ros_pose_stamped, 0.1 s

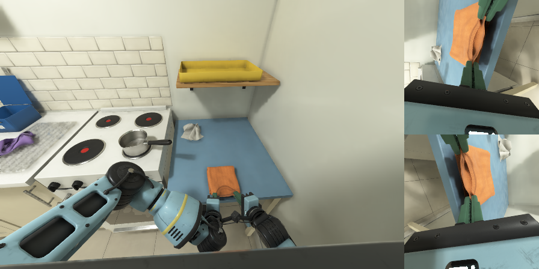R 387 -176 837, 83 25 -49, 50 3 86, 3. L 384 -75 840, 85 -18 -50, -51 -2 -86, 2. Base. Head -3 40. Camera 102 -4 1448, 76 -4 -64, -5 -100 0
right_pose: {position: {x: 0.3874, y: -0.1757, z: 0.8373}, orientation: {x: 0.555, y: 0.662, z: 0.421, w: 0.276}}
right_gripper: {position: 0.0025}
left_pose: {position: {x: 0.3840, y: -0.0754, z: 0.8398}, orientation: {x: -0.584, y: 0.638, z: -0.410, w: 0.291}}
left_gripper: {position: 0.0022}
base: {forward: 0.0000, left: 0.0000, turn_left: 0.000}
head: {pan: -0.048, tilt: 0.700}

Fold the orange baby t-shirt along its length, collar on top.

right_pose: {position: {x: 0.3863, y: -0.1756, z: 0.8271}, orientation: {x: 0.549, y: 0.659, z: 0.427, w: 0.285}}
right_gripper: {position: 0.0040}
left_pose: {position: {x: 0.3838, y: -0.0754, z: 0.8295}, orientation: {x: -0.578, y: 0.634, z: -0.418, w: 0.299}}
left_gripper: {position: 0.0000}
base: {forward: -0.0001, left: 0.0001, turn_left: 0.000}
